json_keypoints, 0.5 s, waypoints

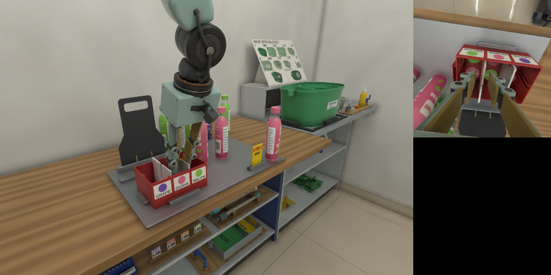R 380 -605 90, 34 0 -94, 0 100 0, 32. Camera -124 -317 383, 74 -57 -35, -62 -79 -3
{"arm": {"points": [338.7, -604.8, 203.1, 379.8, -630.6, 90.3, 380.0, -578.6, 90.5]}}

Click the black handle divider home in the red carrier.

{"arm": {"points": [355.3, -598.0, 275.2, 392.6, -629.5, 162.3, 398.4, -575.6, 162.2]}}
